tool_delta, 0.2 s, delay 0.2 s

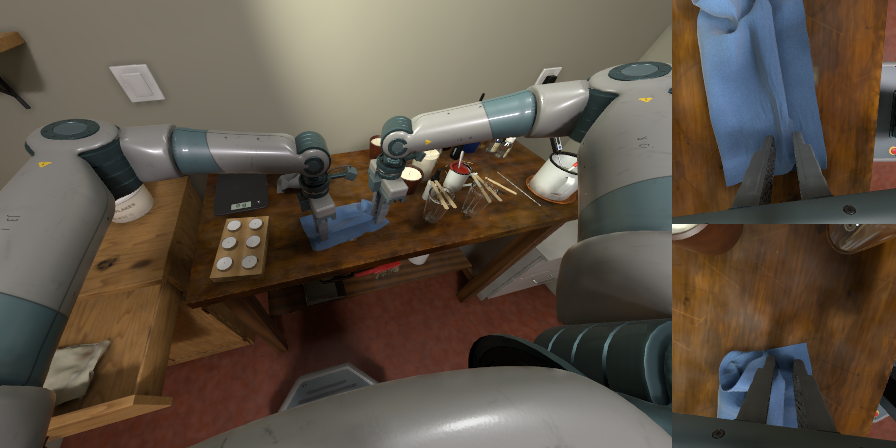R 126 515 455, -3 100 0, 29 1 -96, 23. L -41 515 392, 3 100 1, 39 -1 -92, 23. Base. Head -14 50. Camera 677, 0 77 64, 100 0 0

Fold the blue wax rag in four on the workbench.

R501510502499500500515 L499509502500500500516 B500500500 E500500
